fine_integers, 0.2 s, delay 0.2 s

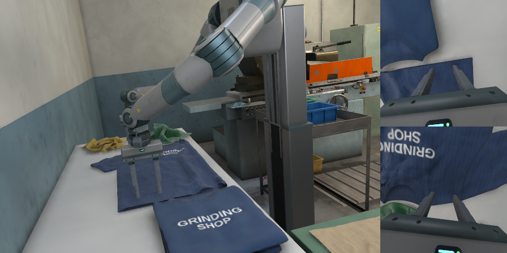R 579 -289 863, 0 0 -100, 100 0 0, 61. L 584 309 863, 0 0 -100, 100 -1 0, 60. Base. Camera 622 1247 1287, -21 -95 -23, -96 24 -11
57941,-28926,86257,-22258,-22155,-18,6084,58369,30920,86286,-22344,-22039,-58,6048,0,0,0

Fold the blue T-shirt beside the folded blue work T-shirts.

58534,-29054,83925,-22257,-22156,-17,6084,58919,30261,83999,-22346,-22035,-52,6048,-12,0,-1
